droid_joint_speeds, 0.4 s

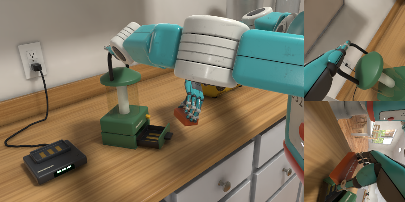R joints 21 92 -38 113 -49 53 53, 263 -223 75, 48 20 -86, -44 90 -4, 63, tips 10 -9 81, 14 70 82, 3 69 83, -8 64 80, -18 63 70. L joints 104 -10 -106 50 -40 19 147, 415 -201 216, 20 -48 -86, -33 79 -51, 19, tips 37 -69 49, 18 -97 61, 3 -99 69, -12 -95 64, -26 -82 56. Torso joints 431. Camera 280 430 390, 11 -92 -39, -99 -9 -7

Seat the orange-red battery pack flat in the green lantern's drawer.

[0.03, -0.14, 0.06, 0.16, -0.55, -0.49, 0.98, 0.15, 0.000, 0.000, 0.000, 0.000, 0.000, 0.000, 0.000, 0.000, 0.000, 0.000, 0.000, 0.000, 0.000, 0.000, 0.000, 0.00, 0.00, 0.00, 0.00, 0.00, 0.00, 0.00, 0.91, 0.000, 0.000, 0.000, 0.000, 0.000, 0.000, 0.000, 0.000, 0.000, 0.000, 0.000, 0.000, 0.000, 0.000, 0.000, 0.000]
